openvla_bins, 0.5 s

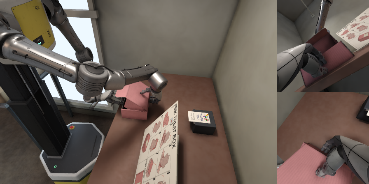R 58 20 1009, -62 19 76, 74 44 50, 67, tips 11 7 134, 25 90 135, 7 90 136, -12 91 132. L -108 65 1064, 88 42 21, -45 63 63, 13, tips 16 -36 135, 24 -64 136, 7 -65 135, -11 -66 131. Base. Camera 1551, -1 -76 -65

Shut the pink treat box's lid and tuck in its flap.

123 130 130 124 150 105 156 128 131 128 128 128 128 128 128 128 128 128 128 128 128 128 128 128 128 40 128 128 128 128 127 128 128 128 128 128 128 128 128 128 128
